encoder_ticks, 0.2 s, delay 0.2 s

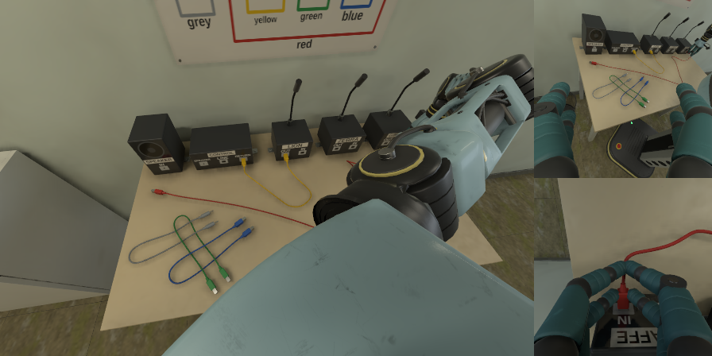R joints 49 101 -111 41 146 -66 -132, 75 -768 48, -4 7 -100, 57 82 3, 0, tips 19 -2 130, 19 7 131, -19 12 130, -19 -12 131. L joints 88 119 -71 126 -26 73 -132, 321 297 362, 31 -81 -49, -81 -49 30, 112, tips 19 66 131, 19 -66 131, -19 -66 131, -19 66 131. Torso joints 651. Base. Head -45 56. Camera 97 -48 580, 40 -40 -83, -71 -71 0
2610,3202,783,2517,3705,1298,545,0,19,-2,130,19,7,131,-19,12,130,-19,-12,131,3053,3401,1244,3477,1751,2879,546,112,19,66,131,19,-66,131,-19,-66,131,-19,66,131,651,0,0,2048,1535,2686

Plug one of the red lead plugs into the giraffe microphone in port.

2615,3179,776,2480,3720,1289,540,0,19,26,110,19,-35,95,-19,-28,100,-19,29,99,3051,3396,1245,3476,1749,2877,549,112,19,66,131,19,-66,131,-19,-66,131,-19,66,131,651,0,0,2049,1536,2686
